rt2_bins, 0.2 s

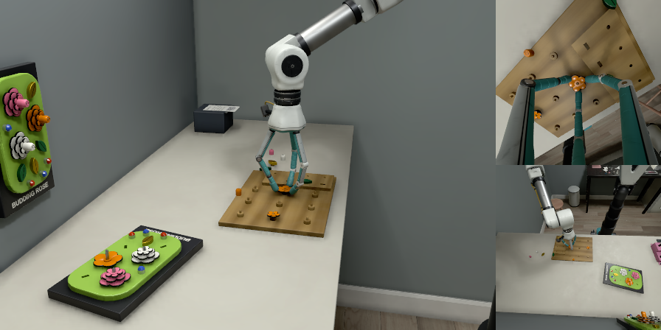R 442 -394 809, -1 0 -100, -93 -36 1, 32, tips 0 -23 199, 19 11 199, -19 12 199. Base. Camera 243 655 1260, 25 -90 -35, -96 -27 -1

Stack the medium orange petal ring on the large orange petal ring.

0 128 128 128 128 128 128 230 128 128 128 128 128 128 128 128 128 128 128 128
